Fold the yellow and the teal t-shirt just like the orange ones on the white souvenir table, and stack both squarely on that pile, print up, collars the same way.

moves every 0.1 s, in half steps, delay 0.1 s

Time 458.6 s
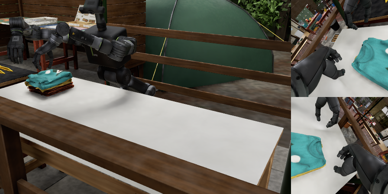C520 R325595654501600497518497402033t515523624i521571625m504571625r487572622l472573609e311571752 L367595627497600499594503535033t514477624i521429625m504429625r487428622l472426609e460578653

hold
hold
R498494510498504501500t500497500i500503500m500503500r500503500l500503500 L511496504500500503500t501503500i500497500m500497500r500497500l501497500
R497492521497506500500t500491500i500508500m500508500r500508500l500509500e489496520 L521492506498498504500t501508500i500492500m500492500r500492500l501492500
R496488530494506500500t500492500e484494530 L529490506498496504500
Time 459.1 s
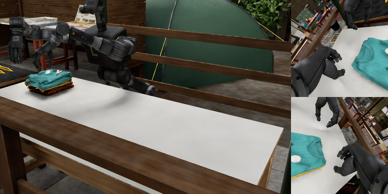C520 R325595654500600497517497402034t515522624i521572625m504572625r487572622l472574609e311571753 L367595627497600499594503535035t515478624i521428625m504428625r487428622l472426609e461578653

R496490532496506498500 L530488511498496504500
R496490535496506498500 L532490512498496504500
R497492539496508498500 L536490514498496504500
R500490543494508500500 L538490517498494504500
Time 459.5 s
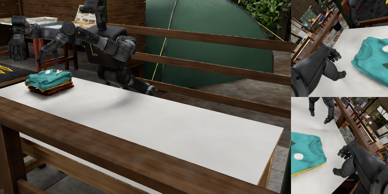C520 R324593660501600494513494401049t515515624i521579625m504579625r487579622l472582609e307571760 L373593628494600498592507538049t515485624i521421625m504421625r487421622l473419609e468579652

R502490546494508500500 L541490520498494504500
R503490550494510500500 L544492523497494505500
R506492553494510500500 L545492527497494505500
R509494553494510500500 L545494530497494505500
